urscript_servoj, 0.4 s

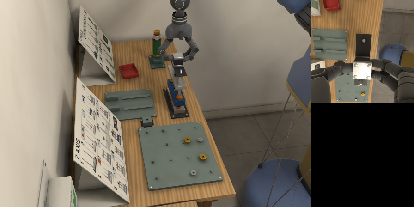R joints 132 39 -122 116 -73 27 -18, 675 -219 232, -1 1 -100, -100 0 1, 35, tips 0 -29 158, 15 29 160, -15 28 160. Torso joints 555. Base. Camera 961 933 976, -12 -76 -64, -99 16 0
servoj([2.3035, 0.6829, -2.1284, 2.0320, -1.2682, 0.4716, -0.3086])
rq_move(196)
set_thumb([0.000, -0.029, 0.158])
set_index([0.015, 0.029, 0.160])
set_middle([-0.015, 0.028, 0.160])
set_torso([0.555])
set_base([0.000, 0.000, 0.0000])

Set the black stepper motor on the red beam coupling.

servoj([2.2992, 0.6846, -2.1284, 2.0327, -1.2663, 0.4669, -0.3085])
rq_move(193)
set_thumb([0.000, -0.031, 0.158])
set_index([0.015, 0.030, 0.160])
set_middle([-0.015, 0.030, 0.160])
set_base([0.000, 0.000, 0.0004])
